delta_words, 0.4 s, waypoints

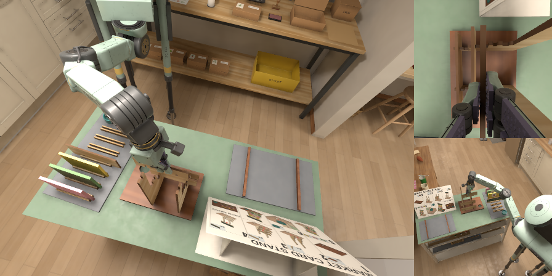R -67 537 220, 20 98 -4, -25 1 -97, 5. Base. Camera 762, 9 85 51, 99 -10 0

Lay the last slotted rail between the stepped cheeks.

R right 22 down 19 near 26 tipnear 1 close 5 B500500500
